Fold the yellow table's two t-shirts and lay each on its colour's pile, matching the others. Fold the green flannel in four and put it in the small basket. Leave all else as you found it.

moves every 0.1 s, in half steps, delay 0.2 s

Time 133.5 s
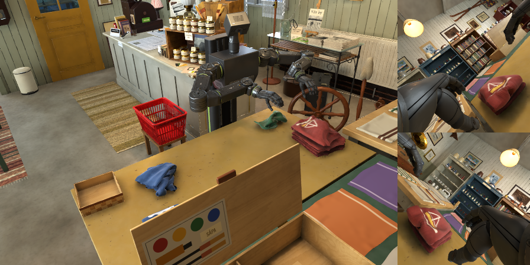C531 R585682611545580460559440447060t513503604i518575605m503576605r490576602l477577591e483664607 L634682641514580441481560577060t513497605i517424605m503424605r489424602l477422591e662667750

hold
R506504498t500495500i500505500m501505500r500505500l500505498 L494504490t500505500i500494500m500494500r500494500l500495498
R516510497t500492500i500508500m501507500r500508500l500506497 L489510480498502500500t500507500i500493500m500492500r500492500l500494497
R524514495498498498500i500506500l500505498 L487516472498504500500r500494500
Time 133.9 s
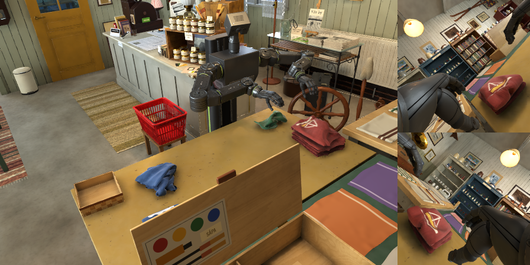C531 R585682611545580460559440447060t513503604i518575605m503576605r490576602l477577591e483664607 L635682641514580441481560577060t513497605i517424605m503424605r489424602l477422591e662667750

R526518495t500497500m500503500 L487520470
R526520493498498498500 L485520467498504498500
R528522493498498498500 L485522467496504498500
R528524491498498498500 L485526465
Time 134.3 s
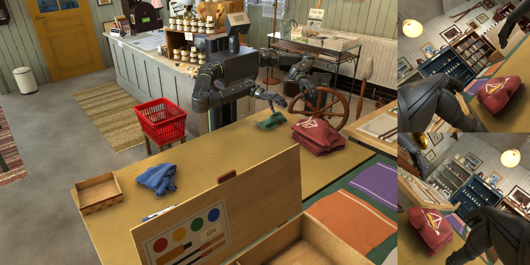C531 R589685610546579459559439447075t513495604i518583605m504583605r490583602l476583588e486666607 L633685636513579440482561577074t513504604i518418605m503417605r489417602l477419589e662670745

R530528489498498496500 L487528464496504500500
R530532489498498496500 L489532462496506500500
R532534487 L491534462
R530536487498498498500e522518503 L493534464496506498500
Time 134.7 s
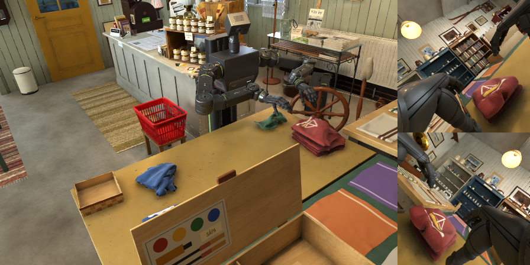C531 R594689608547578459559438449075t513496605i518583605m504583605r490584602l476583588e490670607 L631689630513578439484563576075t513504604i518417605m503417605r489417602l477419589e662675739

R528536487498498498500e522516503 L495536466
R524538487498498498500e518520505 L497536468498504498500
R524538487498498498500e516522505 L499536470
R520538487498498498500e514520504 L501536474500504500500
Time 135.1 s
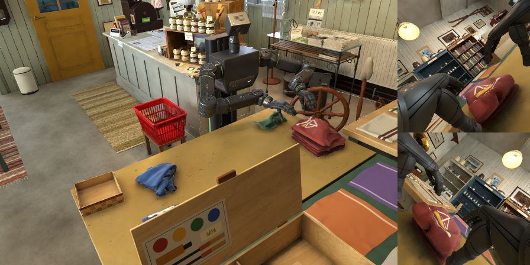C531 R600696605549577459559436450075t513496605i518583605m504583605r490584602l476583588e494673608 L630696623511577437487564576075t513504604i518417605m503417605r489417602l477419589e660680734

R518538487 L501534476
R518534487500498500500 L503530478
R516530487500498500500 L503526480
R515526484 L507524480
